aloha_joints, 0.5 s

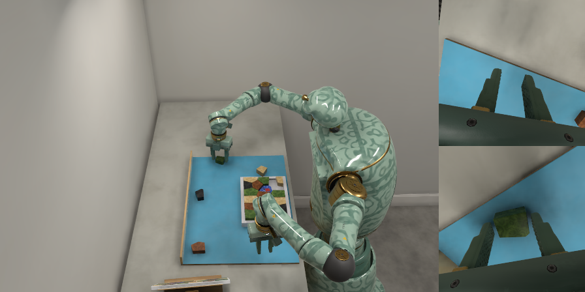R joints 98 48 -90 96 -126 105 123, 547 -261 33, 0 0 -100, -95 31 0, 51. L joints 121 78 -103 133 134 -112 11, 380 323 104, 0 0 -100, 99 16 0, 29. Torso joints 257. Base. Camera 469 1355 1379, 4 -78 -62, -100 -2 -4
[2.119, 1.366, -1.798, 2.326, 2.336, -1.955, 0.185, 0.27, 1.705, 0.837, -1.577, 1.669, -2.203, 1.836, 2.144, 0.47, 0.257, 0.000, 0.000, 0.000]

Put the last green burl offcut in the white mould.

[2.119, 1.366, -1.798, 2.326, 2.336, -1.955, 0.185, 0.27, 1.703, 0.836, -1.577, 1.668, -2.203, 1.835, 2.145, 0.33, 0.257, 0.000, 0.000, 0.000]
